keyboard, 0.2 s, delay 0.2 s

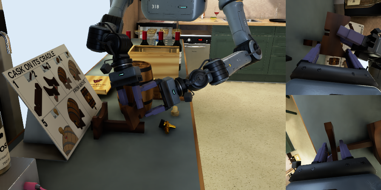R -32 348 798, 24 91 -34, -90 34 27, 40. L 2 356 852, -91 29 -28, -33 -94 8, 80. Base. Camera 464, 0 36 93, 100 0 0

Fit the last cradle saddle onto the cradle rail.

R> x40 L> x10
